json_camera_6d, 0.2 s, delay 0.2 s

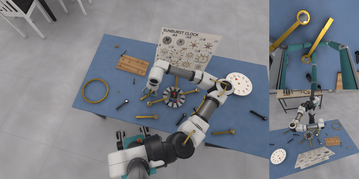R 122 27 977, 0 36 93, -58 -76 29, 27, tips 0 -17 198, 17 10 200, -20 12 200. Base. Camera 1755, 0 -36 -93
{"arm": {"position": [0.122, 0.027, 0.977], "rotation": [-0.812, 0.546, -0.208, -0.584, -0.757, 0.295], "gripper": 0.027, "thumb": [0.000, -0.017, 0.198], "index": [0.017, 0.010, 0.200], "middle": [-0.020, 0.012, 0.200]}, "base": [0.000, 0.000, 0.000]}

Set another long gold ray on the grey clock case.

{"arm": {"position": [0.122, 0.027, 0.977], "rotation": [-0.812, 0.545, -0.208, -0.584, -0.757, 0.295], "gripper": 0.004, "thumb": [0.000, -0.003, 0.195], "index": [0.015, 0.009, 0.200], "middle": [-0.011, 0.007, 0.199]}, "base": [0.000, 0.000, 0.000]}
